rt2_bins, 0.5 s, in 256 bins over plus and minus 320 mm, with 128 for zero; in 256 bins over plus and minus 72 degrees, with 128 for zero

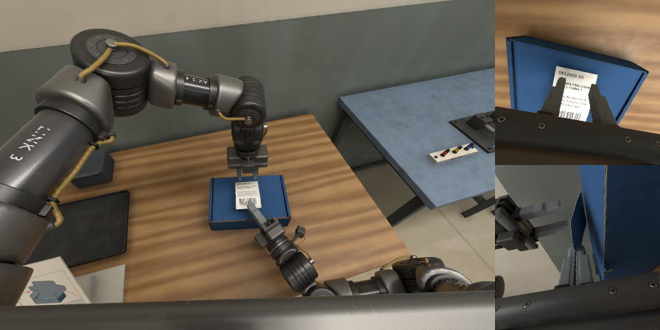R 397 -22 106, 85 53 0, 0 0 -100, 0. L 496 -12 134, 0 0 -100, 4 -100 0, 36. Base. Head -2 53. Camera 124 -2 695, 59 -2 -80, -3 -100 0

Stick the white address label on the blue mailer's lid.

0 128 128 123 128 128 127 255 128 127 111 128 127 128 171 128 128 128 128 128
